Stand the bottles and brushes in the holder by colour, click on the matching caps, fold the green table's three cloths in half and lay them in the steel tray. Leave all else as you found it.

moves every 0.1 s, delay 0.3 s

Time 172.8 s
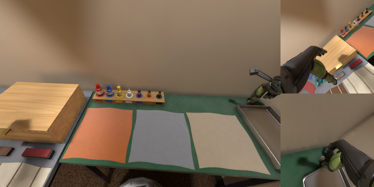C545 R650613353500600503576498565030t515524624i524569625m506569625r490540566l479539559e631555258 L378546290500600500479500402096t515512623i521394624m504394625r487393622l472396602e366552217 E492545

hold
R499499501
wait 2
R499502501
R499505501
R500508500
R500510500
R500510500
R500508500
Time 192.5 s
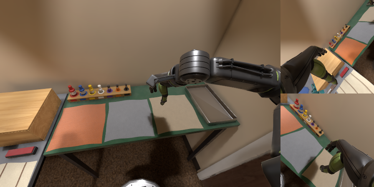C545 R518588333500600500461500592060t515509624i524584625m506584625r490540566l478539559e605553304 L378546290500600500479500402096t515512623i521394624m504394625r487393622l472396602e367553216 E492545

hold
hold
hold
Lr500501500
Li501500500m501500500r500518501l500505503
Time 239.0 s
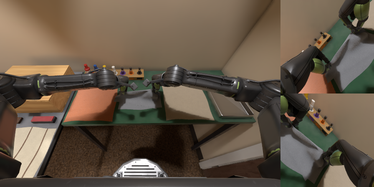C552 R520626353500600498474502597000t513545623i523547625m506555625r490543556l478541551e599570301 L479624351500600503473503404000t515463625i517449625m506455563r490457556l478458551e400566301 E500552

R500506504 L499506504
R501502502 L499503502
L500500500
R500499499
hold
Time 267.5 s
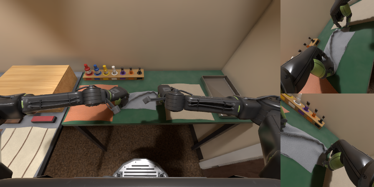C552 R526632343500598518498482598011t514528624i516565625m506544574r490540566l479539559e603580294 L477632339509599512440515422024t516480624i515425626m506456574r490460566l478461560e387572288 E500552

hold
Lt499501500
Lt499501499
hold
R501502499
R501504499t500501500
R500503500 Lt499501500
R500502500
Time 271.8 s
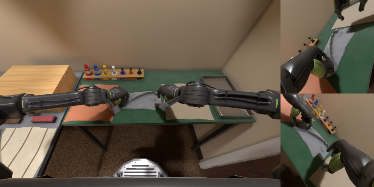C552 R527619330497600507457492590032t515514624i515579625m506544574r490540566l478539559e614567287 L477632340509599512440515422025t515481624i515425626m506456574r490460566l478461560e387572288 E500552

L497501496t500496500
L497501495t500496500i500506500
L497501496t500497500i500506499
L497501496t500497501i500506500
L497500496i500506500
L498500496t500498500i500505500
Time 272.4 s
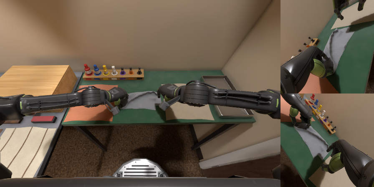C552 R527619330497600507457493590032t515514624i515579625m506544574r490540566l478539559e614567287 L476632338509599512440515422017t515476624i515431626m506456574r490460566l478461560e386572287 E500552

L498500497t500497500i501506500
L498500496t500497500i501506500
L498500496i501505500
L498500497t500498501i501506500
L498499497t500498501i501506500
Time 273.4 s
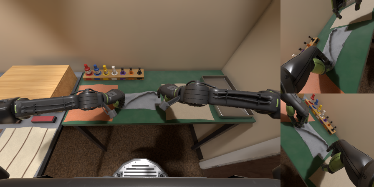C552 R527619330497600507457493590032t515514624i515579625m506544574r490540566l478539559e614567287 L474633336509599512440515422000t515464624i517447626m506456574r490460566l478461560e384572285 E500552

Lt500494498
Lt501488496i502511496m500500498r500500498l501500498
Lt501483494i503516494m500500497r500500497
Lt502482494i503517494m500500497l501500497
Lm500500497r500500497
Lm500500497r500500497l501500497
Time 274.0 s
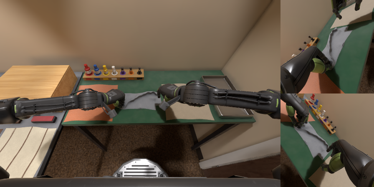C552 R527619330497600507457493590032t515514624i515579625m506544574r490540566l478539559e614567287 L474633336509599512440515422000t515462625i516447626m506456574r490460566l478461560e384572285 E500552

Lt501481493i501517493m500500497
Lt501480493m500500497r500500497l500500498
Lm500500497l500500498
Li499516493m500500497r500499497l500500498
L500499499m500500497l500499498
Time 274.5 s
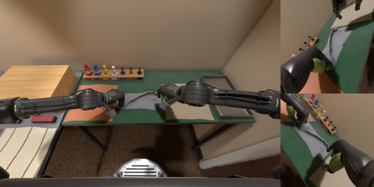C552 R527619330497600507457493590032t515514624i515579625m506544574r490540566l478539559e614567287 L474633336509599512440515422000t516463625i519449626m506456569r490460561l479461555e384572285 E500552

L500497500t504481494m500500497r500499498l500499498
L500493500m500499498r500499498
L500490500m500499498l500499499
L501487500r500499499l500499499
L503485501r499498499
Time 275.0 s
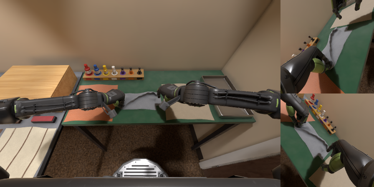C552 R527619330497600507457493590032t515514624i515579625m506544574r490540566l478539559e614567287 L474632336509599512440515421000t510461624i517450625m506456564r490459557l478460552e384572285 E500552

L504483503e502490506
L505482504e503489507
L504482504e501490505
L503485502e501492504
L502489500
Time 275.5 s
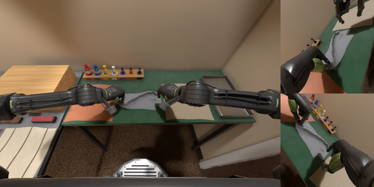C552 R527619330497600507457493590032t515514624i515579625m506544574r490540566l478539559e614567287 L475626337509599512440515422000t510460625i517449625m506455562r490457556l478459551e384568286 E500552

hold
hold
hold
hold
hold
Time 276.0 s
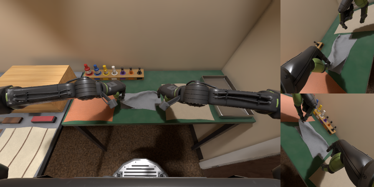C552 R527619330497600507457493590032t515514624i515579625m506544574r490540566l478539559e614567287 L476619338509599512440515422000t510460625i517449625m506455562r490457556l478458551e385565288 E500552

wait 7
L501493500500499500500
L503487500500498500500i503516493
L504481499499498501500t507483495i503516494
L505477498499497501500t507484495i503515494
L505475499499497501500
L505476499498497501500t506485495
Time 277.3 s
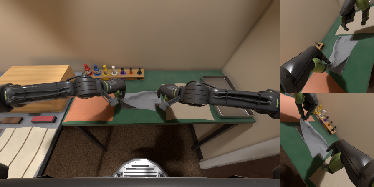C552 R527619330497600507457493590032t515514624i515579625m506544574r490540566l478539559e615567287 L477616338509599512441515420000t510460625i517449626m506455562r490457556l478458551e386564289 E500552

L505475499499497500500
L505475499499497500500i497512495
L505475499499497501500e507485508
L505476499499497501500e507483508
L505476499499497501500
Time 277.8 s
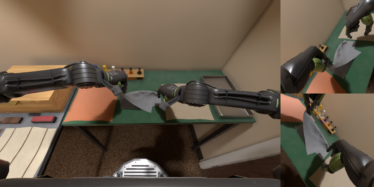C552 R527619330497600507457493590032t515514624i515579625m506544574r490540566l478539559e614567287 L480603338507599510446513417000t510456624i523452625m506455562r490457556l478458551e388558292 E500552

L504476499499497501500
L505474499499497501500t507493498i498507497
L505475499498497501500
L505475499499497501500
L504476499499497501500
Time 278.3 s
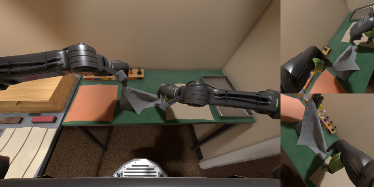C552 R527620330497600507457493590032t515514624i515579625m506544574r490540566l478539559e614567287 L482590338505600509451510414000t509452622i521457623m506455562r490457556l478458551e392550296 E500552

L505476498499497500500
L505476498499497500500
L504478499499497501500e508483503
L503481499499498501500
L503485499
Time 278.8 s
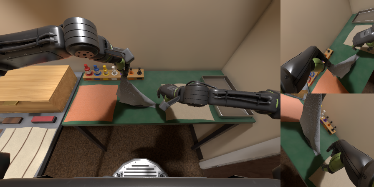C552 R527620330497600507457493590032t515514624i515579625m506544574r490540566l478539559e614567287 L485577337504600506456507411000t506452622i519456623m506455562r490457556l478458551e396543299 E500552

L501489499500499500500
L500494499
hold
hold
hold
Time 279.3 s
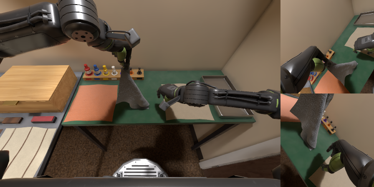C552 R527620330497600507457493590032t515514624i515579625m506544574r490540566l478539559e614567287 L487568337502600505459506409000t506452622i519456623m506455562r490457556l478458551e400536300 E500552

hold
hold
hold
hold
hold
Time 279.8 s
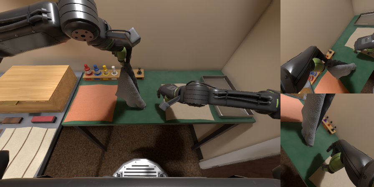C552 R527620330497600507457493590032t515514624i515579625m506544574r490540566l478539559e614567287 L487568337503600505458506409000t506452622i519456623m506455562r490457556l478458551e400536300 E500552

hold
hold
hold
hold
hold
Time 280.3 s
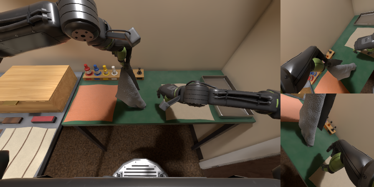C552 R527620330497600507457493590032t515514624i515579625m506544574r490540566l478539559e614567287 L487568337503600505458506409000t506452622i519456623m506455562r490457556l478458551e400536300 E500552

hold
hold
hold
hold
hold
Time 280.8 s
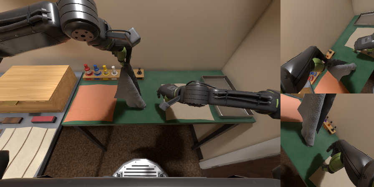C552 R527620330497600507457493590032t515514624i515579625m506544574r490540566l478539559e614567287 L487568337503600505458506409000t506452622i519456623m506455562r490457556l478458551e400536300 E500552

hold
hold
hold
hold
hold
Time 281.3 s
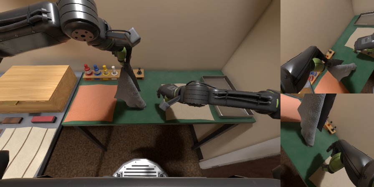C552 R527620330497600507457493590032t515514624i515579625m506544574r490540566l478539559e614567287 L487568337503600505458506409000t506452622i519456623m506455562r490457556l478458551e400536300 E500552

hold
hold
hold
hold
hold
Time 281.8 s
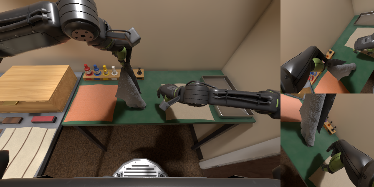C552 R527620330497600507457493590032t515514624i515579625m506544574r490540566l478539559e614567287 L487568337503600505458506409000t506452622i519456623m506455562r490457556l478458551e400536300 E500552

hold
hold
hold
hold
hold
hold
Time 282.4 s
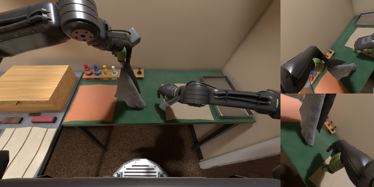C552 R527620330497600507457493590032t515514624i515579625m506544574r490540566l478539559e614567287 L487568337503600505458506409000t506452622i519456623m506455562r490457556l478458551e400536300 E500552

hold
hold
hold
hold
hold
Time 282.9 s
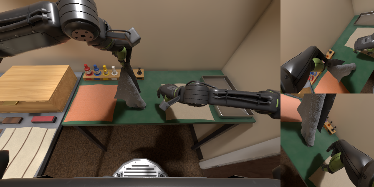C552 R527620330497600507457493590032t515514624i515579625m506544574r490540566l478539559e614567287 L487568337503600505458506409000t506452622i519456623m506455562r490457556l478458551e400536300 E500552

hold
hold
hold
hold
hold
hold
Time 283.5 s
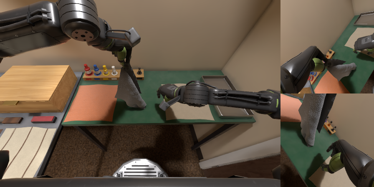C552 R527620330497600507457493590032t515514624i515579625m506544574r490540566l478539559e614567287 L487568337503600505458506409000t506452622i519456623m506455562r490457556l478458551e400536300 E500552

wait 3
Rt500497501i501504501m500500504
Rt500490501i503513501m499503521
Rt500481500i505518500m498525542
Rt500478498i506521498m499548544
Rt500483498i506515498m501557528
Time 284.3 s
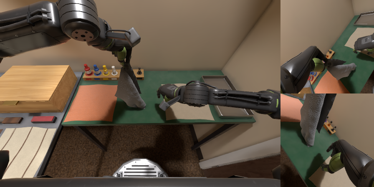C552 R527620330497600507457493590033t515513625i515580626m506544575r490540566l478539559e614567287 L487568337503600505458506409000t506452622i519456623m506455562r490457556l478458551e400536300 E500552

Rm502537508
Rm501520500
hold
Rt500502501i500498501m500499501
R499499500500501501500t500518502i500488501m500487501
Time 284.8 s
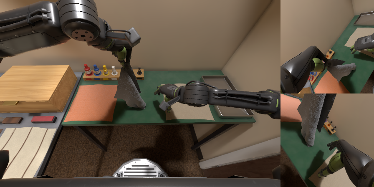C552 R527620330497600507457493590096t515489623i523605624m506599626r490540566l478539559e614567287 L487568337503600505458506409000t506452622i519456623m506455562r490457556l478458551e400536300 E500552

R498498500499502504500t500517501m500488500
R496497501499503507500t500513500i500490499m500489499
R495496502499505508500t500509499i500491499m500489499
R495496502499506509500t500514500i500489500m500488500
R495496503499505510500t500515500i500487500m500488500
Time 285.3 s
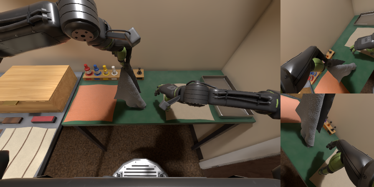C552 R526619330494600506459492591078t515502625i523594626m506595626r490540566l478539559e615568287 L487568337503600505458506409000t506452622i519456623m506455562r490457556l478458551e400536300 E500552

R495497503499505510500t500512500i500488500m500488500
R495497502498505510500t500508500i500488500m500488500
R495496502498506510500t501500500i500499500m500499500
R495496502499506510500t501505499i500497499m500498499r500501498l500501499
R494496502499505510500t500499500i500499500m500499500r500501500l500501500e502502497
